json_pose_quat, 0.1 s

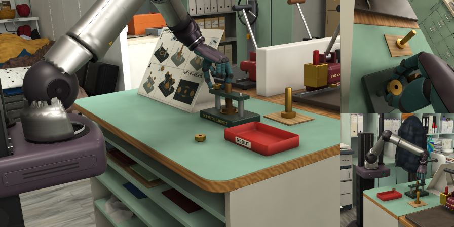R 601 235 106, 0 0 -100, 74 -68 0, 25, tips 15 26 124, 24 66 126, 7 67 125, -10 40 66, -21 39 59. Camera -53 -908 382, 38 89 -27, 91 -41 -7
{"arm": {"position": [0.601, 0.235, 0.106], "rotation": [0.000, -0.916, -0.402, 0.001], "gripper": 0.025, "thumb": [0.015, 0.026, 0.124], "index": [0.024, 0.066, 0.126], "middle": [0.007, 0.067, 0.125], "ring": [-0.010, 0.040, 0.066], "little": [-0.021, 0.039, 0.059]}}

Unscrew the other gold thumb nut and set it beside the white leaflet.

{"arm": {"position": [0.601, 0.234, 0.106], "rotation": [0.000, -0.897, -0.442, 0.002], "gripper": 0.010, "thumb": [0.014, 0.026, 0.124], "index": [0.024, 0.065, 0.125], "middle": [0.006, 0.067, 0.125], "ring": [-0.010, 0.041, 0.066]}}
